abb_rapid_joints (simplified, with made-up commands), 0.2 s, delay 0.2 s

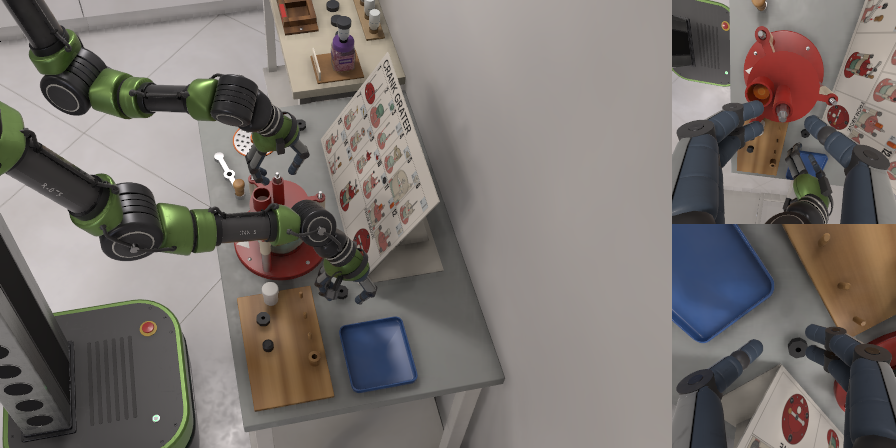R joints -7 21 52 -33 -44 -126, 625 -200 65, 0 0 -100, -87 48 0, 42, tips 0 -30 145, 12 29 147, -12 29 146. L joints -31 9 99 -23 -75 -144, 526 2 244, 0 0 -100, 100 9 0, 41, tips 0 30 146, 12 -28 147, -12 -28 146. Torso joints 800. Base. Camera 407 -1062 1570, 13 56 -82, 98 -20 2
T_ROB_R: MoveAbsJ [-6.5,20.7,52.4,-32.7,-43.6,-126.4], v10, fine, tool0;
T_ROB_R: g_MoveTo 42.3;
T_ROB_R: Set_thumb [0.0,-30.1,145.0];
T_ROB_R: Set_index [11.5,29.5,147.0];
T_ROB_R: Set_middle [-11.5,29.1,146.3];
T_ROB_L: MoveAbsJ [-31.1,9.5,98.6,-23.0,-75.3,-144.5], v10, fine, tool0;
T_ROB_L: g_MoveTo 40.8;
T_ROB_L: Set_thumb [0.0,29.6,145.5];
T_ROB_L: Set_index [11.5,-28.4,146.6];
T_ROB_L: Set_middle [-11.5,-28.3,146.4];
Set_torso [800.0];
Set_base [0.0,0.0,0.0];

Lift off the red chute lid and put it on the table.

T_ROB_R: MoveAbsJ [-4.4,20.0,54.0,-31.0,-43.3,-129.7], v50, fine, tool0;
T_ROB_R: g_MoveTo 42.7;
T_ROB_R: Set_thumb [0.0,-30.3,145.0];
T_ROB_R: Set_index [11.5,29.8,146.9];
T_ROB_R: Set_middle [-11.5,29.0,146.2];
T_ROB_L: MoveAbsJ [-31.0,9.4,98.7,-23.0,-75.2,-144.5], v10, fine, tool0;
T_ROB_L: g_MoveTo 40.9;
T_ROB_L: Set_thumb [0.0,29.3,145.0];
T_ROB_L: Set_index [11.5,-28.0,146.1];
T_ROB_L: Set_middle [-11.5,-28.5,146.6];
